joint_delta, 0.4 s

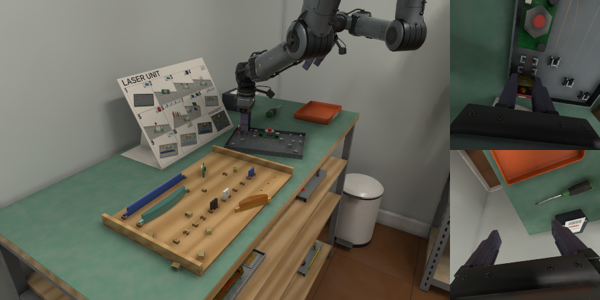R joints -9 -6 41 109 -55 -66 15, 397 -401 203, 48 -1 -88, 1 100 0, 94. L joints 12 -9 -26 57 8 -70 44, 433 37 33, 1 0 -100, -41 91 0, 29. Torso joints 728. Base. Camera -256 975 499, 58 -69 -44, -76 -64 0

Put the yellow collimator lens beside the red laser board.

R500500500500499500500500 L501499501497499502500515 B500500500
